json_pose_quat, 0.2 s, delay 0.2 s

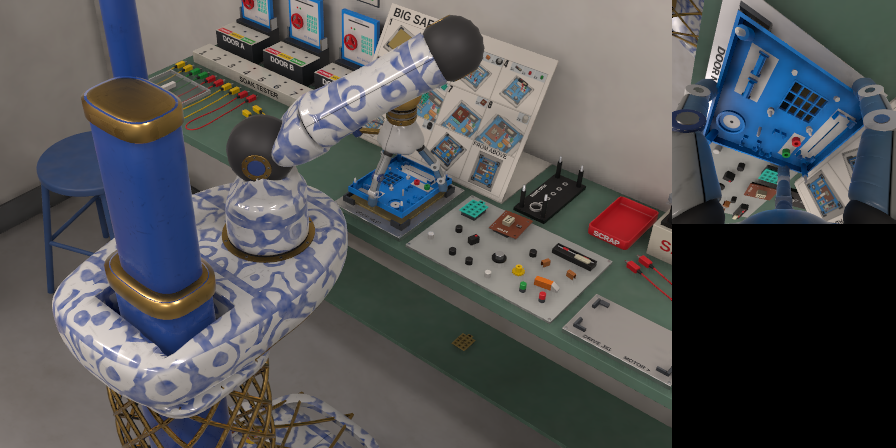R 426 8 39, 0 0 -100, 100 1 0, 142, tips 0 -83 145, 75 43 144, -76 43 143. Base. Camera -719 -900 1061, 57 54 -61, 68 -73 -2
{"arm": {"position": [0.426, 0.008, 0.039], "rotation": [0.001, 0.704, 0.711, -0.002], "gripper": 0.142, "thumb": [0.000, -0.083, 0.145], "index": [0.075, 0.043, 0.144], "middle": [-0.076, 0.043, 0.143]}, "base": [0.000, 0.000, 0.000]}

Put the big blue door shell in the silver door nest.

{"arm": {"position": [0.425, 0.009, 0.026], "rotation": [0.000, 0.703, 0.711, -0.002], "gripper": 0.141, "thumb": [-0.002, -0.070, 0.149], "index": [0.049, 0.033, 0.151], "middle": [-0.049, 0.032, 0.151]}}
